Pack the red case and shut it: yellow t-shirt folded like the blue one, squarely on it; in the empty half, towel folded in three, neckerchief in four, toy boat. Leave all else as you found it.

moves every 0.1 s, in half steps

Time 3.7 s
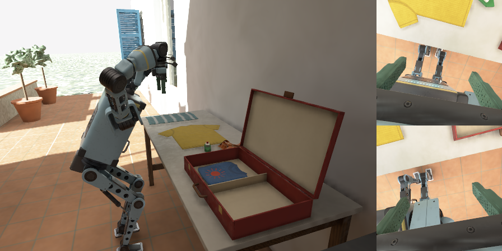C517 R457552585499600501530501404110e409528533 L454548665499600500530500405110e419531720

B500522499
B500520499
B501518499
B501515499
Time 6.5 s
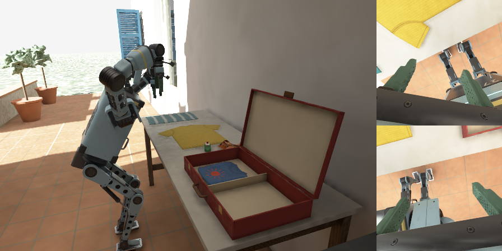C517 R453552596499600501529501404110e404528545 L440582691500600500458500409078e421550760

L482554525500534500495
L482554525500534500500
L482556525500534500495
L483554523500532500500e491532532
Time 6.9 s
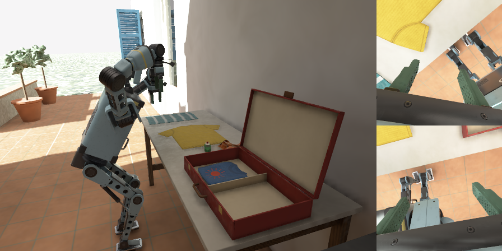C517 R453553596499600501529501404110e404528545 L436594697500600500436500423068e421560768

L483552523500532500496e479516534
L483550523500532500500e481518531
L483548523500532500495e490530526
L485548523500530500500e492536526
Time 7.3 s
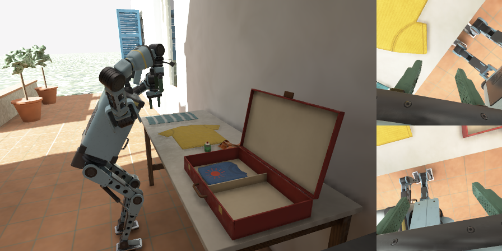C517 R453552596499600501529501404110e404528545 L433605701500600500420500440059e418565774

L487548522500528500497
L487544520500528500500
L487540518500526500497
L487538518500524500500
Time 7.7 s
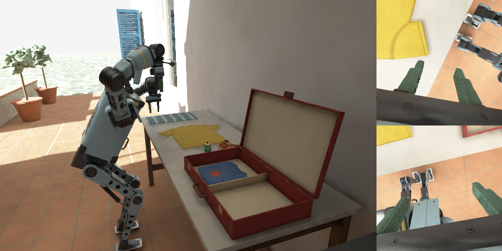C517 R453552596499600501529501404110e404528545 L430614706500600500410500457053e416573779

L489538518500522500497
L490534516500520500500
L492530513500518500500
L493518507
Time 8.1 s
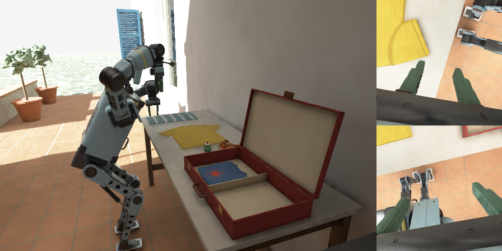C517 R453553596499600501529501404110e404528545 L428621709500600499404500471050e413579783

L496506503500504500500
hold
hold
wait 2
R500502502504502499500
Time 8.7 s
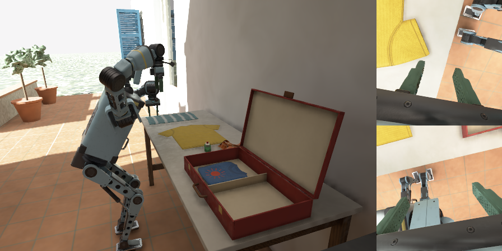C517 R453553596499600501529501404110e404528545 L428622709500600499404500471050e413580783

R503504506508504499500
R503504508514504498500
R504504510518506499500e494510487
R506506513522508498500e490510487
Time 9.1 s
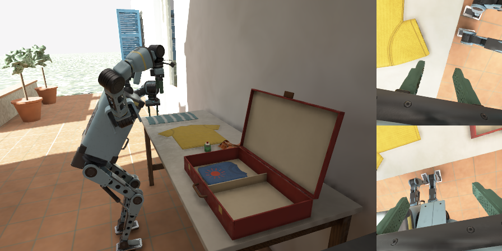C517 R454553598500599512525512404110e404530543 L428621709500600499404500471050e413580783

R507506519524510498500e491514483
R507504521530512499500e495520479
R510500523535514501500e494524475
R512496526538516500500e494528473
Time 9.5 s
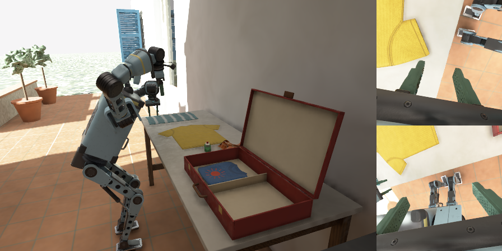C517 R456554603503594534516533407110e402534539 L428622709500600499404500471050e413580783

R513492528543518501500e493532471
R513488530547520505500e493536469
R515482532552520506500e495538468
R519474531554522510500e497542468
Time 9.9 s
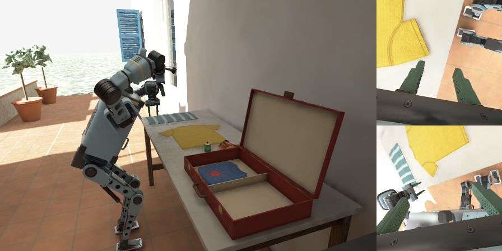C517 R459551610507576564501564424110e401541532 L428622709500600499404500471050e413580784

R521466529559524513500e499546468
R523458527561524516500e501550467
R526452520564524520500e505552469
R531448513565522524500e507554470
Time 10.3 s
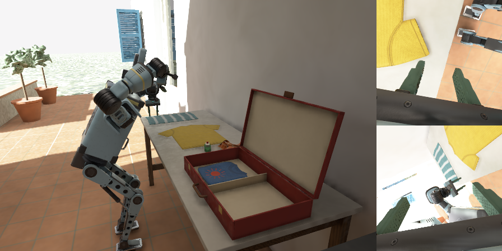C517 R464541615512542590479590461110e401552526 L428622709500600499404500471050e413580783

R534444509568522530500e512556472
R538444500568522534500e516556475
R543444493569520540500
R548450486568518544500
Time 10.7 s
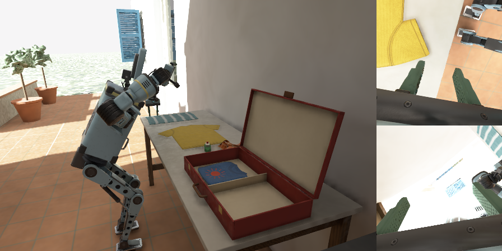C517 R473529614522498598451586513110e405563520 L428622709500600499404500471050e413580783

R556458481568516548500
R561468478567514552500
R565480477564512557500
R569494479560508561500
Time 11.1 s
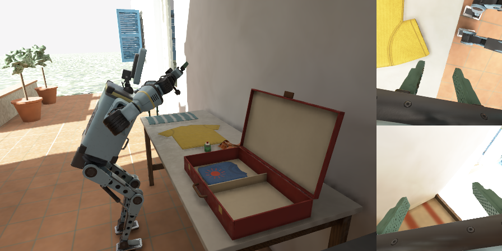C517 R486523610539466586426544551110e411575518 L428622709500600499404500471050e413580783

R571510487559506563500
R572526494553506564500
R570542505547504567500
R565556514544502570500
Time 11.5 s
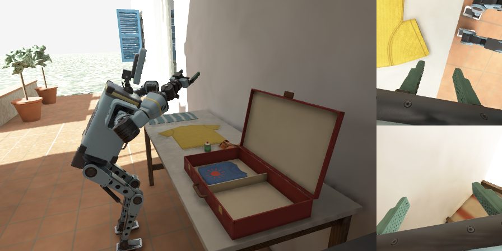C517 R501530609560461570421483559110e421584518 L428622709500600499404500471050e413580783

R559570525540500571500
R554584536538500575500
R552598544536498583500
R543610554532496588500
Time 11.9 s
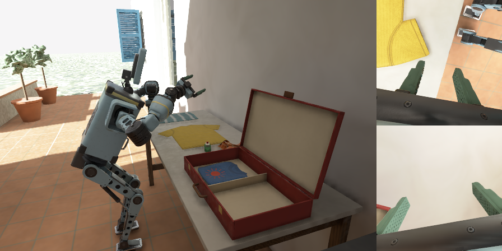C517 R513549618576484563447428545110e434591522 L428622709500600500404500471050e413580783

R532624562531498594500
R517634568526500599500e565504536
R499634571520502598500e549466531
R479636570512506597500e553464538
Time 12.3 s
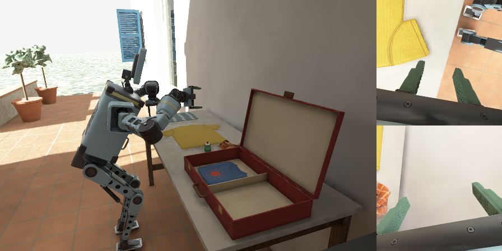C517 R515576632572527564508405530110e447592530 L428621709500600500404500471050e413580783

R460636565501508595500e558478545
R445626551492510586500e554484546
R437604536486512575500e545478541
R431592523481512568500e541476542
